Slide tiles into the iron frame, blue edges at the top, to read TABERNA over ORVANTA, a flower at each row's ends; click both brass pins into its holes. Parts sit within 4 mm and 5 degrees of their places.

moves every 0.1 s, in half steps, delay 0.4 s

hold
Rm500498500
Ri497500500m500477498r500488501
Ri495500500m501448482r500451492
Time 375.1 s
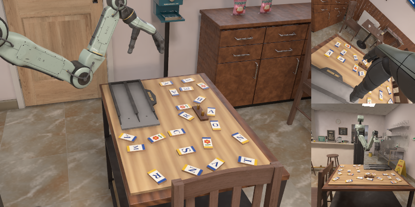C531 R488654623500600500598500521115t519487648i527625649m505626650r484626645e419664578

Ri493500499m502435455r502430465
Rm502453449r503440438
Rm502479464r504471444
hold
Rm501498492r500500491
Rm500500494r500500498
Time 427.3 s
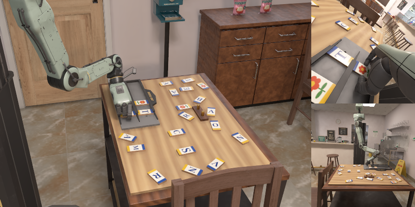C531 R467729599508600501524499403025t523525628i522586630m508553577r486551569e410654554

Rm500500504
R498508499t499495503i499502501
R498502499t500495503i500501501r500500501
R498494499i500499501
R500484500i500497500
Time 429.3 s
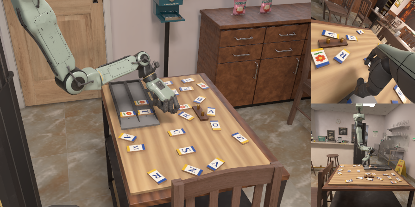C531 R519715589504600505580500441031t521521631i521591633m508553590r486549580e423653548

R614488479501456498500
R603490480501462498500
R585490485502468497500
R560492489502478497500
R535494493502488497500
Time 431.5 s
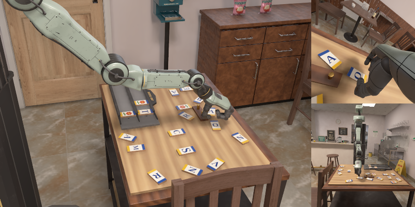C531 R570722579500600508600499503031t521521631i521591633m508553590r486549580e459645546

hold
R500520500
R500538500501498498500
R500542500
R501534498
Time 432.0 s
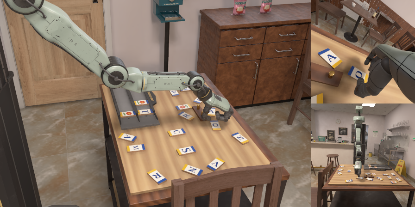C531 R570722579500600508600499503031t521521631i521591633m508553590r486549580e459645546

R498526499
R498518499
R497514500
hold
R498514499
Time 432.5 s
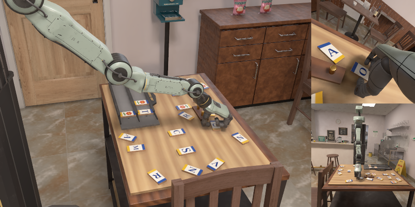C531 R570731579501600509600498504031t521522630i521591632m508553590r486549580e463641547

hold
Rt500501499i500498498
Rt501505499i501495498
Ri501495499
Ri500495500
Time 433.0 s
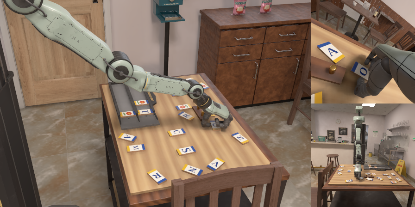C531 R570732579501600509600498504031t522522630i521591632m508553590r486549580e464640547

Rt500503501i500495501
Rt500504501
Ri501495500
Rt500504500i501495500
Rt500501500i500498500
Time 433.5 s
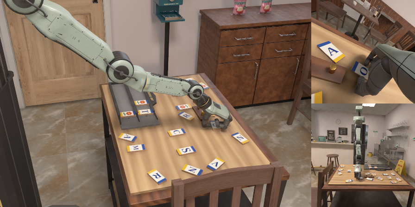C531 R570732579501600509600498504025t522525628i522585630m508553590r486549580e464640547

Rt500502500m500500499r500500499
Rt500504499i500497498m500500496r500500497
Rt501506499i501495498r500500496
R498506499i501494498m500500496
R498498499i501492498m500500496r500500497
R500486500t500505499m500500496r500500497
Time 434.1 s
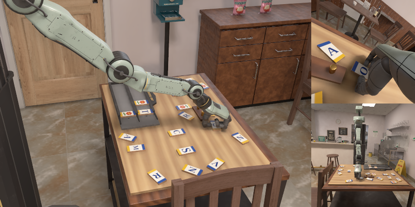C531 R570732579501600509600498504020t522528628i523581630m508553589r486549579e464640547

R500472500
R497466500m500500496r500501497
R497478500
Rm500500497r500501497
Rm500500497r500501497
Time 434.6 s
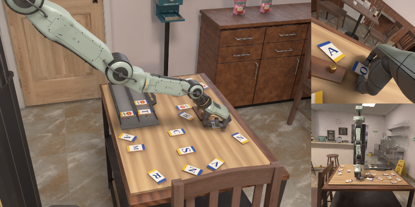C531 R570730579501600509600499504018t523529629i523581630m508553582r486549574e462643547

hold
R500496500m500501498r500501498
R500488500e499490502
R500474500e500474500
R500460500e497464500
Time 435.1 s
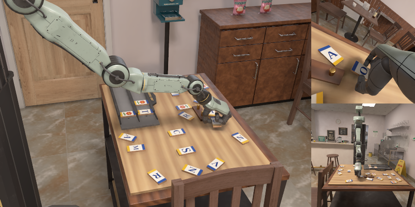C531 R570727579501600509600499504018t523530629i523581630m508553577r486550569e460644546

R500456500e497462500
R500462500e500462500
R500474500e502464501
hold
hold
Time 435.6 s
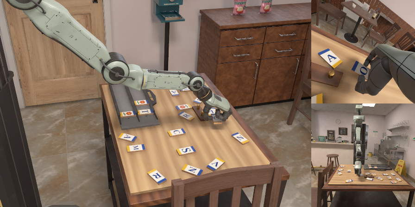C531 R570721579501600509600498504019t523530629i523581630m508554576r486551568e460640546

hold
hold
hold
R483500500500508500500
R464500499500516500500
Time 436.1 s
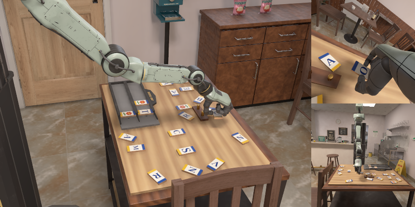C531 R570716579501600509600499504019t523530629i523581630m508554576r486551568e460633546

R441504499500522500500
R424504499500530500500
R407506499498536499500
R392504499498542499500
R382506499499548502500
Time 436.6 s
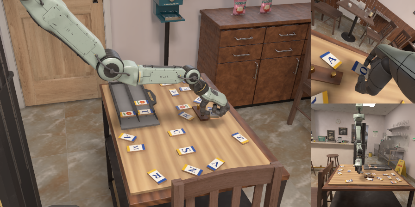C531 R563716579502600509600498493019t523530629i523581630m508554576r486551568e451640546

R380508499499548502500
R380508499499548502500
R380508499500548503500
R381508501500548503500
R381508501499548502500
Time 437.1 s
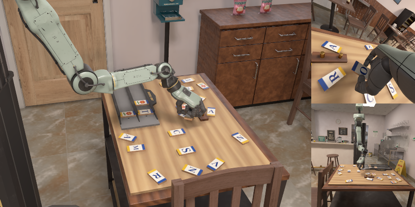C531 R533717579507600507589498454019t523530629i523581630m508554576r486551568e425653544

R381508501498548503500
R380510499499548504500
R384512500499548504500
R391516500500546503500
R408520500500536503500
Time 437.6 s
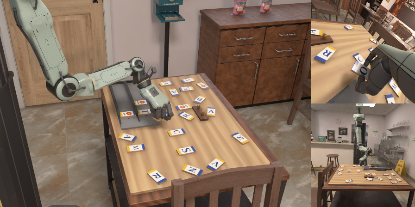C531 R503719578510599505563498422019t523530629i523581630m508554576r486551568e411656542

R436518500499526504500
R463512500499516504500
hold
R497502500
hold
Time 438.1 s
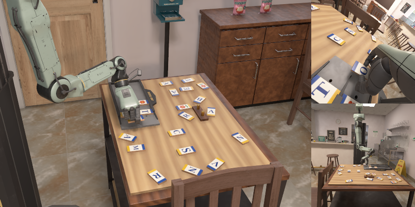C531 R474723578511599501525498403019t523530629i523581630m508554576r486551568e403658539

hold
R499514502500498503500
R498526503
R496524505
R499516509
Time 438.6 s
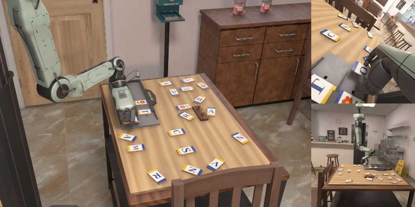C531 R472723578509600500523498403019t523530629i523581630m508554576r486551568e403658539

R498510513
R495506521
R491504533
R487506545
R487506552
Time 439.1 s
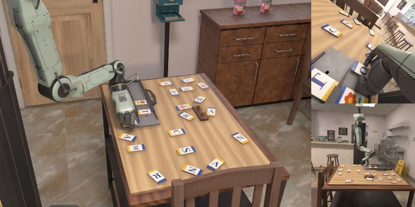C531 R471729580508600500524498403019t523530629i523581630m508554576r486551568e404657541

R487504555
R487504555
R488504551
R493504530
R497504510
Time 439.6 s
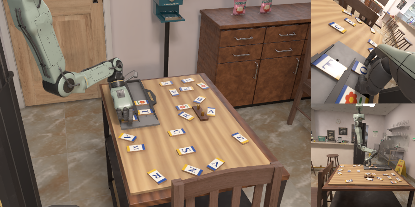C531 R469729591509600500524498403018t523530628i523581630m508554576r486551568e407656547

hold
hold
R500500500
hold
hold
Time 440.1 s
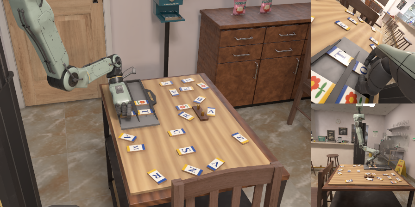C531 R467729599509600501524499403018t523530628i523581630m508554576r486551568e410654554

hold
Rt499504498i501494498r500501499
R501502498t500502499i501497499r500500499
R501504498t500499500i500500501r500499500
Ri500501500r500499501
Rr500500501
R500504500t500499500i499501500
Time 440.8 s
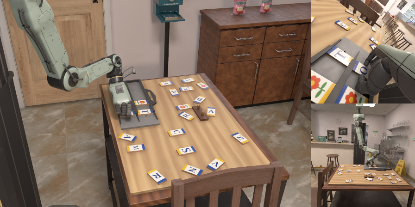C531 R467729599508600501524499403018t522530629i523581630m508554576r486552568e410654554

Rt500497500i499502500
Rt500492501i499507500m500499503r500499502
Rt497490504i498511502m500499507r500498506
Rt497490505i498511503m500500507r500497508
Rt497492504i498508503m500500507r500499507
Rt498492504m500500506r500500505
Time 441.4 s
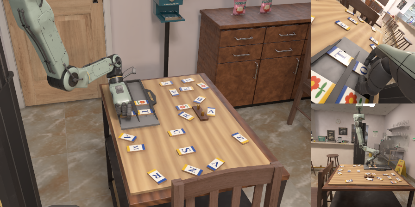C531 R467729599508600501524499403021t522528628i523583630m508554576r486551568e410654554

Rm500499505r500500503
Ri500501501m500500504r500500502
R498508499t500494503m500500502
R498500499t501494503i500499501
R498492499
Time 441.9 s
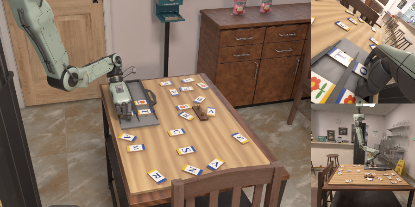C531 R467728599508600501524499403034t520521631i521594632m508553587r486549578e410654554

R500484500i500497499
R501480498t501501499
R508476486500492500500t501505497i501498499
R518474468500480500500t500506497
R530478445499466502500t500504498i500499500
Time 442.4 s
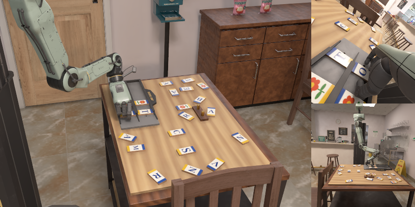C531 R467727599508600501524499403038t520516634i521594634m508553589r486549579e409654554

R537484421499456502500
R545490407500448500500
R551496401498444499500
R552500407498448499500
R550500417498454499500
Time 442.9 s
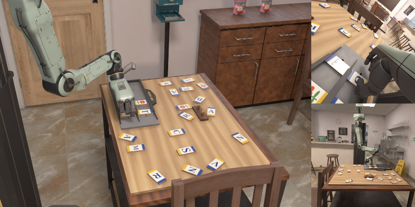C531 R472721590506600502542499409032t521521631i522591632m508553589r486549579e403658540

R548500426497460498500
R545502431498462496500
R540502435500464497500
R535502434498466499500
R534500436498468499500
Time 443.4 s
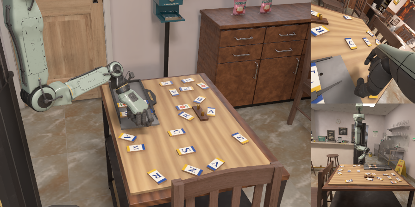C531 R485720565503600504579500439031t521521631i521591632m508553589r486549579e389658524

R524500439498470499500
R518500441500472497500
R515500442500472497500
R513500441498472499500
R511500441498472499500
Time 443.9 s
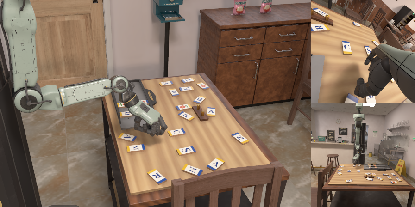C531 R494720549501600504594500466031t521521631i521591632m508553589r486549579e383658524

R509500443498472499500
R507500443498472499500
R505502442497472500500
R506502440497470500500
R507500436498466499500
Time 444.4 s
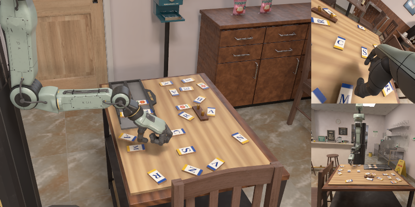C531 R499720531501600504600499496031t521521631i521591632m508553589r486549579e382658530

R506500433497464498500
R505502432496464499500
R503506428497460500500
R501508427497458500500
R501508444497468500500
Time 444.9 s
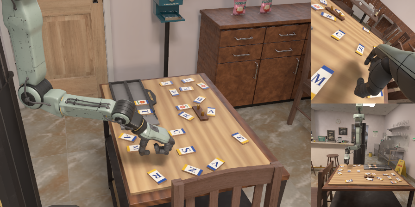C531 R500720514501600503597498526031t521521631i521591632m508553589r486549579e393658530

R500506466499480502500
R498502486
R500500497
hold
hold
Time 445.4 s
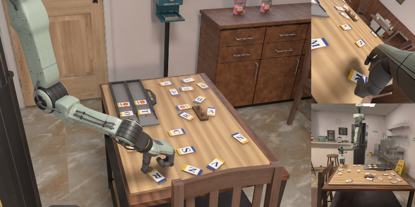C531 R501722497502600501584498555031t521521631i521591632m508553589r486549579e405658522

R500520500
R497542500500500497500
R497544500
R498534499
R500526500
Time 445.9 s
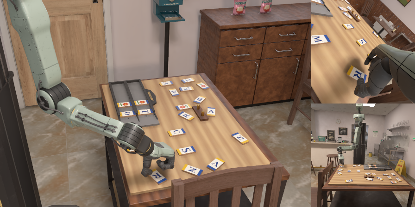C531 R501722495501600501582499558031t521521631i521591632m508553589r486549579e408657520

R500520500
R499514502
hold
hold
Rt501503499i501496499
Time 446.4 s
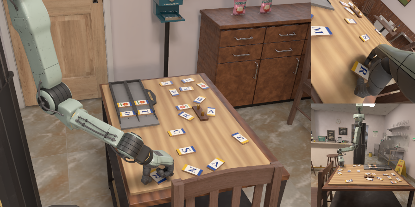C531 R501731495502600501582498558031t521522630i521591632m508553589r486549579e408657520

Rt501505499i501495499
hold
Ri500495500
Rt500503500i500495500
Rt500504500
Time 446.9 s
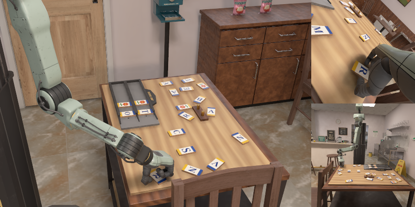C531 R501732495502600501582498558030t521522630i522591631m508553589r486549579e408657520

Ri500496500
Rt500504501i500496501
Ri500496501
Rt501500500i500499500
Rt501503499i501497499m500500497r500500498
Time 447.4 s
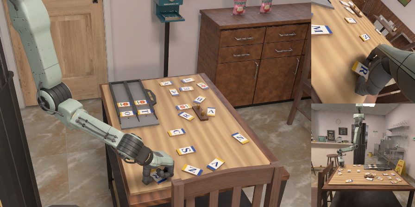C531 R501732495502600501582498558022t522527628i523584630m508553589r486549579e408657520

Rt501505498i501495498m500500496r500500496
R497502500t501506499i501494498
R496492502t501506499i501493498m500500496r500500497
R499480502m500500496r500500497
R500472500t500507498i501493498m500500496r500500497
R498466506500496500500m500500496r500501497
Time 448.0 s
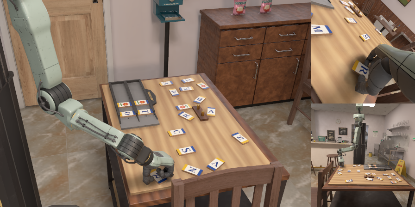C531 R501732495502600501581498558018t522530628i523582629m508553586r486549576e408657520

R496454516500492500500m500500496r500501497
R488456541500484500500
R476472574502472501500m500500497r500501497
R467488600502460501500
R464496612500454500500m500501498r500501498
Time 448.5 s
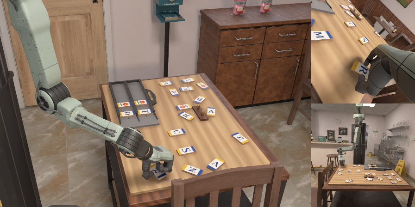C531 R500724497502600501580498560018t522530628i523582630m508553580r486550571e406658521

R461500620500452500500
R459500621502450501500
R459500621502450501500
R459502621502450501500
R459502621504450501500
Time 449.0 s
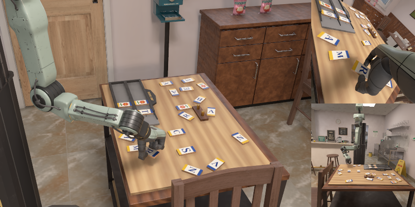C531 R491720524502600500553499585018t522530628i523582630m508554576r486551568e399658527

R459502621504450501500
R460506617502452501500
R464512612502454501500
R469516594504462501500
R478516565504474501500
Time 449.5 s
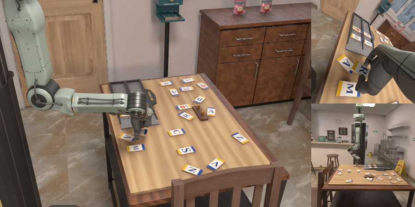C531 R480720557501600501508499600018t522530628i523582630m508554576r486551568e397658529

R489510536503486502500
R495504514
hold
R500500500503500500500
hold
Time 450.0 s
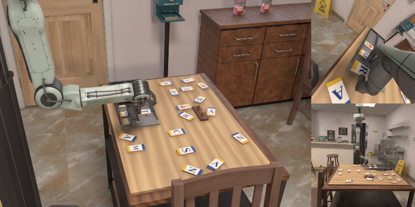C531 R473723579500600501477499597018t522530628i523582630m508554576r486551568e402658530

hold
R500514503500502500500
R501526506498504499500
R500524507
R497516508500502500500
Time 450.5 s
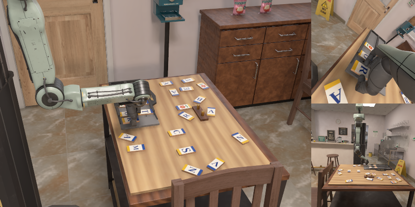C531 R473723579500600502477498597018t522530628i523582630m508554576r486551568e402658530

R496510512
R496506519
R493504534
R489504546
R487506552
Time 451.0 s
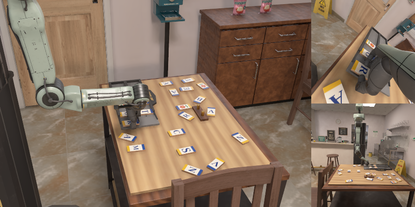C531 R472729581500600502479498598018t522530628i523582630m508554576r486551568e402658530

R489504553
R489504553
R488504551
R492504531
hold
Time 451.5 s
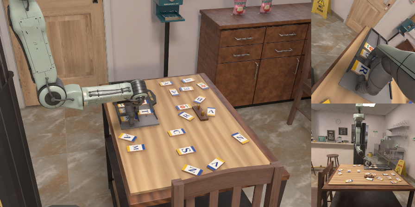C531 R470729592500600501479499598018t522530628i523582630m508554576r486551568e403658531

hold
hold
R500500500
hold
hold
hold
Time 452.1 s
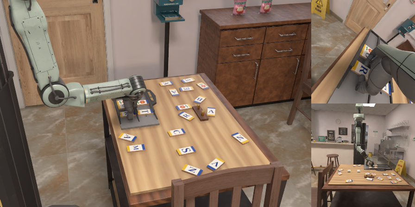C531 R468729600500600502479498598018t522530628i523582630m508554576r486551568e404658533

Rt500504499i501495499
R500502500t500501500i500499500
R500504500t500499500i500501500
hold
Rt500498500i500501500
Rt500498500i500501500
Rt500495500i499504500
Rt499491503i498509503m500499505r500499505
Rt499491503i498510503m500500507r500499506
Rt499492504i498510504m500500507r500499506
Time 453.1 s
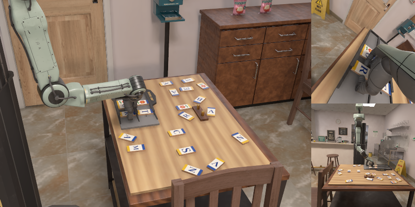C531 R468729600500600502479498598020t522529628i523583629m508554576r486551568e404658533

Rt499494503i498508503m500500507r500499506
Rm500499506r500499505
Rm500499505r500499504
R500508497i499503502
R500504497r500500501
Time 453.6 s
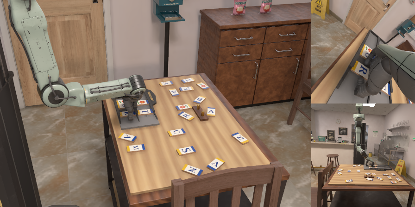C531 R468728601500600502479498598033t521521630i521592632m508553584r486549575e404658533

R498496499i499502501
R498488499t500498501i499501501
R500480500t500501499i500498499
R500474493500502500500t501503499i501496499
R500470476499510502500t501504499
